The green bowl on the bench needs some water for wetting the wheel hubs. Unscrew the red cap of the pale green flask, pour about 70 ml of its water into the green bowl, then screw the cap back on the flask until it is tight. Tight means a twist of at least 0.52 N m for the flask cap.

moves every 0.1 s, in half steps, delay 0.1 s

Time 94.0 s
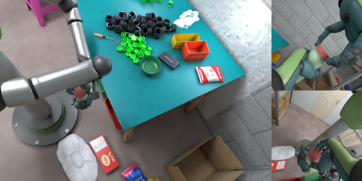C565 R461694332500600501400500492045t516518624i521578625m503577626r488571622l472573609e415631298 L454710323445502417417505555005t515467621i521442622m505453622r488448620l473434608e433684450

R500498500497466500500
hold
L500500500500502500500
hold
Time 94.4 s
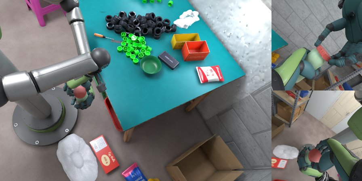C565 R461693332500600500404500472045t514518624i522578625m505577626r488571622l472573609e416629301 L454710323443501418418505557005t515467621i521442622m505453622r488448620l473434608e435682450

hold
R500496500 L502500501
R500488500
R500476500t505539487
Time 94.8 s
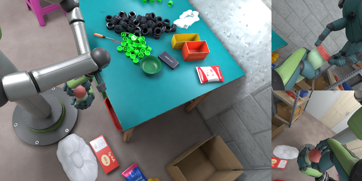C565 R461693332500600500404500472045t514518624i522578625m505578626r488571622l472573609e416629301 L454710323442501418419505558005t515467621i521442622m505453622r488448620l473434608e436682449

R500464500e500474493
R501466498e501468496 L506498495
R500474500e501474498 L515498491
R500484500 L524498486
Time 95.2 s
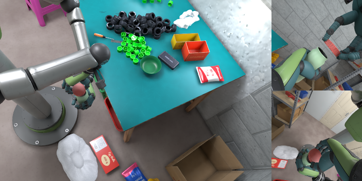C565 R461686332500600500404500472045t514518624i522578625m505578626r488571622l472573609e416624300 L455710323442501418419505558005t515467621i521442622m505453622r488448620l473434608e436682449

L531498483
R500498500 L533498480
L532500482
L525500487
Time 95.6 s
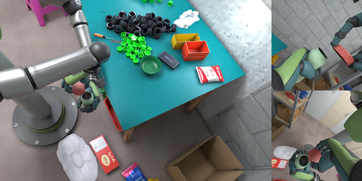C565 R461685332500600500404500472045t515518624i522578625m505578626r488571622l472573609e416622300 L462710319442501419419505558005t515467621i521442622m505453622r488448620l473434608e440681444

L517498491
hold
hold
L503500502501498498500
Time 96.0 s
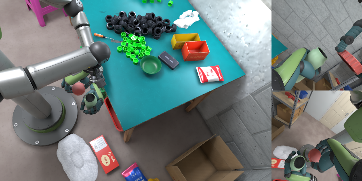C565 R461685332500600500404500472045t515518624i522578625m505578626r488571622l472573609e416622300 L465710317442501419419505558005t515467621i521442622m505453622r488448620l473434608e442681441

L515498517504492498500
L528496532505486496500t504475491m500501499r500502500
L540494546506482495500
Rt506539487 L549492558509478495500
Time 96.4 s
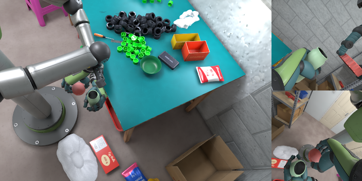C565 R461685332500600500404500472045t515518624i522578625m505578626r488571622l472573609e416622300 L470710322448504415415505552004t516467622i521442622m505453621r488448620l473434608e441680444

L557490567510472493500m499500500r501500500
L562490573510468493500
L564492574512468494500
L567492574513468493500m500499501r500503499
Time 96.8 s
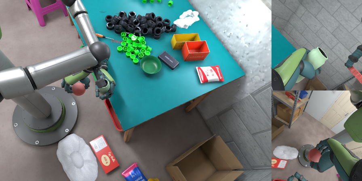C565 R461685332500600500404500472045t517518624i522579625m505577626r488571622l472573609e416622300 L483708336468513406406506533004t516467622i521442622m504453621r488448620l473434608e436678456

L567490574512466491500
L562490573512466491500
Rt502539486i498474494 L563492572513466493500m500501500r500501499
L565492573513466493500
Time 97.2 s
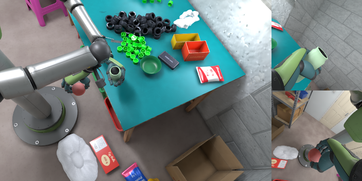C565 R461685332500600500404500472045t517518624i521579625m505577626r488571622l472573609e416622300 L499707352493524403401510509005t516467622i521442622m504452622r488449620l473434608e428679464

L563490572512468491500
L563490572512466491500t502475491r500502499
L566492571513466493500
L566494571512466494500
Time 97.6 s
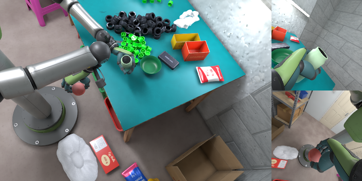C565 R461685332500600500404500472045t517518624i520579625m505577626r488571622l472573609e416622300 L514706369519532407402516486005t516467622i521442622m504453622r488449619l473434608e419683465

Rt501538487 L567492570512466491500e484524475
L566494568513468493500e491522473
L567500570516472492500e502516474
L567508570520478493500e515506481
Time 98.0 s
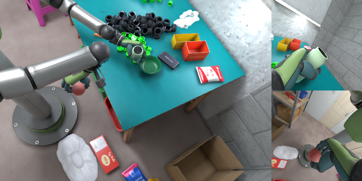C565 R461685332500600500404500472045t516518624i520579625m505577626r488571622l472573609e416622300 L530705385542539418409524465005t516467622i521442622m504453622r488449619l473434608e416688460

L566520568525484494500e529494489
L566528566529488495500
L560534559531494496500
L552534553530498498500
